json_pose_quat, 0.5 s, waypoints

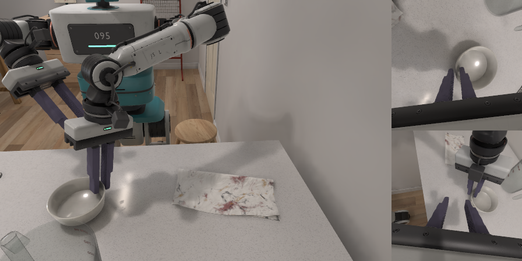R 466 -7 133, 32 56 -77, 92 -39 10, 42. L 572 47 37, 17 -17 -97, 69 -68 25, 16. Camera 986 234 453, -83 7 -55, 8 100 1
{"right": {"position": [0.466, -0.007, 0.133], "rotation": [0.149, -0.774, -0.533, -0.307], "gripper": 0.042}, "left": {"position": [0.572, 0.047, 0.037], "rotation": [0.114, 0.917, 0.380, 0.048], "gripper": 0.016}}

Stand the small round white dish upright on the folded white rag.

{"right": {"rotation": [0.150, -0.774, -0.534, -0.306]}, "left": {"position": [0.572, 0.047, 0.047], "rotation": [0.113, 0.917, 0.380, 0.048], "gripper": 0.000}}
